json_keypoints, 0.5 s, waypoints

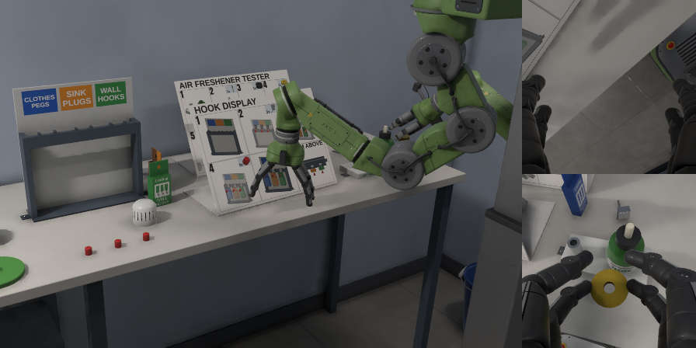R 462 -91 151, 70 20 -69, 28 -96 0, 31, tips 19 -24 147, 18 24 147, -18 27 147, -18 -27 147. L 350 397 76, 7 0 -100, -67 -74 -5, 126, tips 18 74 147, 18 -74 147, -18 -74 147, -18 74 147. Base. Camera -830 1150 691, 80 -47 -37, -49 -87 3
{"right": {"points": [377.8, -115.5, 232.9, 454.2, -66.3, 150.5, 468.8, -115.5, 150.6], "thumb": [18.8, -23.6, 146.8], "index": [18.4, 23.7, 146.6], "middle": [-18.4, 26.6, 147.1], "ring": [-18.4, -26.9, 147.1]}, "left": {"points": [341.7, 397.1, 195.8, 301.1, 343.1, 72.6, 398.9, 451.4, 79.5], "thumb": [18.4, 74.0, 146.6], "index": [18.4, -74.1, 146.5], "middle": [-18.4, -74.1, 146.5], "ring": [-18.4, 74.1, 146.5]}, "base": [0.0, 0.0, 0.000]}

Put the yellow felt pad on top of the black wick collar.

{"right": {"points": [448.5, -111.4, 286.2, 527.1, -65.7, 203.7, 539.4, -115.8, 203.9], "thumb": [18.7, -23.8, 146.9], "index": [18.4, 23.0, 147.0], "middle": [-18.4, 9.1, 142.1], "ring": [-18.4, -8.2, 141.0]}, "left": {"points": [341.4, 397.0, 195.7, 300.9, 343.1, 72.5, 398.6, 451.4, 79.5]}, "base": [0.0, 0.1, 0.000]}
